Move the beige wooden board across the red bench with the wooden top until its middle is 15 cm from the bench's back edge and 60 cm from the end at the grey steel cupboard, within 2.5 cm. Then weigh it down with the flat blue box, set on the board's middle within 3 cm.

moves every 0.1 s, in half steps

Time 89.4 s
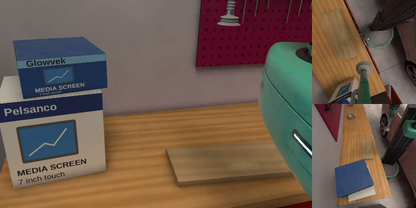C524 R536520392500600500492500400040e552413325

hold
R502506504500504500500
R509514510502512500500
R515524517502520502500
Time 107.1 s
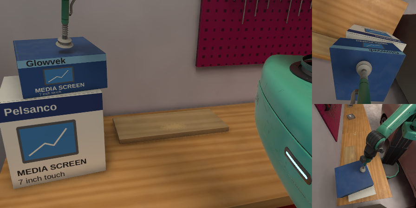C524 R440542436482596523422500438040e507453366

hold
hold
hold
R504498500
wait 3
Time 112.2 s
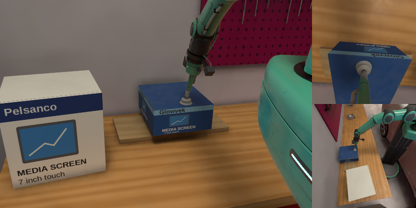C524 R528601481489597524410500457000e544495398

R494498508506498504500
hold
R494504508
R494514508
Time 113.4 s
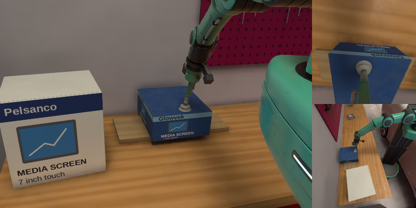C524 R528607481488596524410500456000e544503398

R494516508500500500530
hold
hold
hold
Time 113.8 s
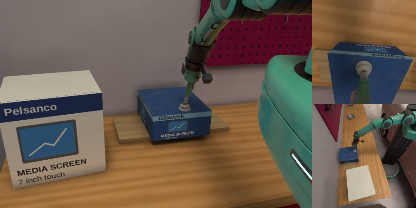C524 R527608483489597522410500456040e544506397

R500504498
R502498494
R502492492
R503482490
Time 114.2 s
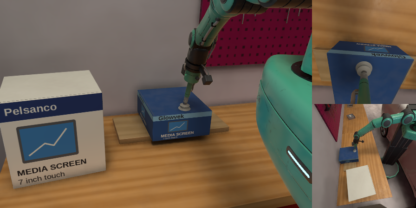C524 R527608483489596524410500456040e544503398

R503464488
R507440482
R508422469
R509414451
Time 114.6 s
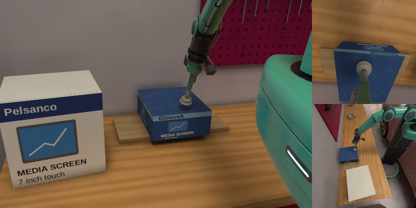C524 R528597479488596524410500457040e545486397

R507420438
R506430436
R505450446
R502466462
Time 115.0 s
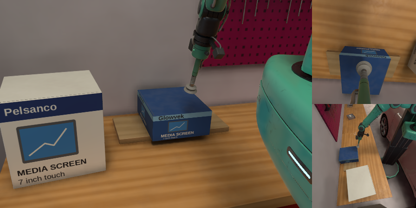C524 R530584468488596525410500457040e545465390

R501482476
R499490490
hold
hold
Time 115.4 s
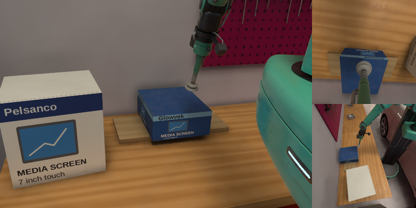C524 R530580464488596524410500456040e545461389

hold
hold
hold
R496498496
hold
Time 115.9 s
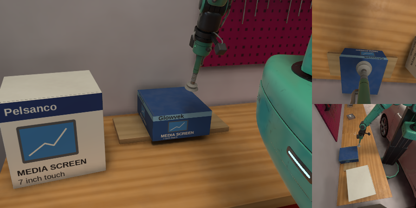C524 R530580464488596524410500457040e545462389

hold
hold
hold
hold
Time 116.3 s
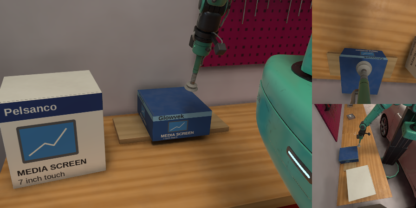C524 R530580464488596524410500456040e545462389

hold
hold
hold
hold
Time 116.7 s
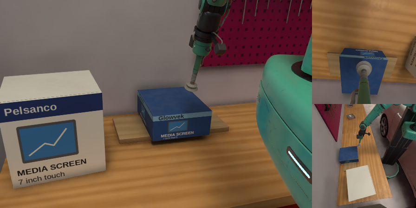C524 R530580464488596524410500456040e545462389

done
